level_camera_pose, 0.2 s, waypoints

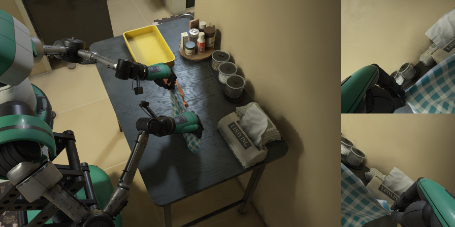R 61 940 657, 35 93 13, 84 -37 41, 0, tips 15 41 125, 20 52 126, 5 45 125, -12 47 121, -28 49 110. L -22 940 868, 34 93 14, -88 37 -29, 0, tips 14 -40 125, 22 -53 126, 4 -52 126, -13 -47 121, -28 -49 109. Base. Camera 1127, -2 79 61, 100 2 0
R515735414535593513584463541000t500500500i500500500m500500500r500500500l500500500 L495735467534593514412537471000t500500500i500500500m500500500r500500500l500500500 B500500500

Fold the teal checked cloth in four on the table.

R508741411535593513584463541000t502516494i500489496m500498499l500501500 L488741465t502482494i499511496m500505497
